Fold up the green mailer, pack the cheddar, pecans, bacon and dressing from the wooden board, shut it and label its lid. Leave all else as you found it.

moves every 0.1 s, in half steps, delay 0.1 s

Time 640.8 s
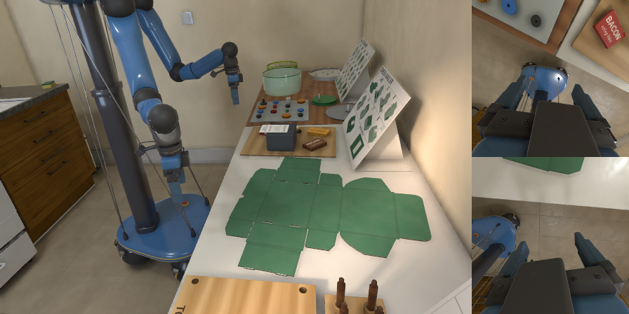C529 R444632447500600500508500400094e412583520 L484625624500600500508500400094e415591657

hold
B501498499
B503491495
B507482489
B510473484
R503508492 B513465479
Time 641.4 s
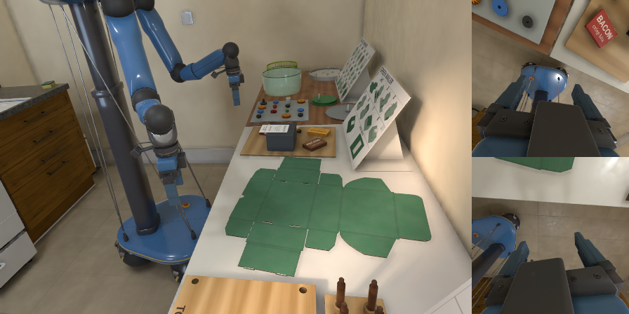C529 R442631441500600499506499400094e412583516 L486625617500600499506499400094e418591653

B516458475
B518452471
B520447467
B521442465
B522439463
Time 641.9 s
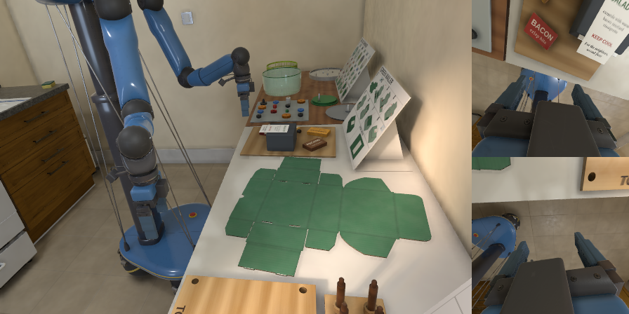C529 R433632408500600500495500400094e412583488 L497625578500600500495500400094e432591624

B522437462
B523437462
B523437462
L498498502 B522439463
B520443465
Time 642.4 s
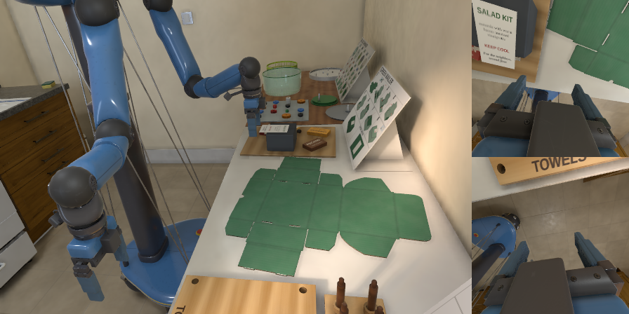C529 R416632366500600500480500402094e407583449 L504625525500600500480500402094e446591580

B519448468
B518453471
B515459475
B512467480
B510475485
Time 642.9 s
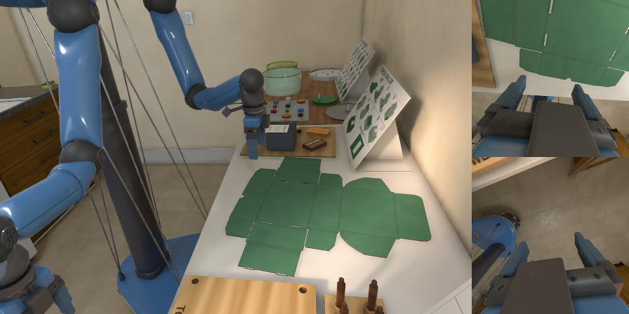C529 R399633336500600500470500405094e399583418 L503625484500600500470500405094e453591544

B507483490
B503492495
hold
hold
hold
